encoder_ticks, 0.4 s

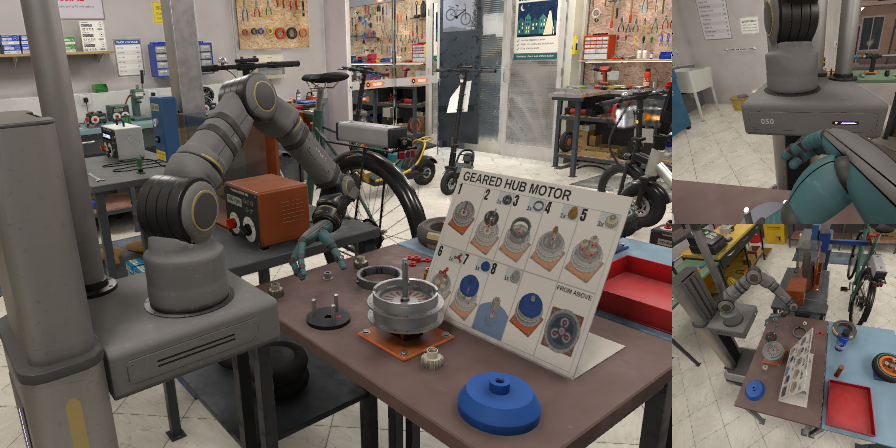R joints -29 48 -15 94 -4 95 -136, 340 8 105, -17 -71 -68, -97 23 1, 73, tips 13 -4 105, 18 82 105, 3 82 105. Torso joints 566. Base. Camera -260 -860 520, 57 77 -29, 80 -60 -4
1722,2591,1878,3119,1998,3125,502,73,13,-4,105,18,82,105,3,82,105,566,0,0,2048

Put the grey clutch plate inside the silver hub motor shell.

1730,2649,1891,3103,2007,3078,514,73,13,-4,104,18,82,105,3,82,105,566,0,0,2048
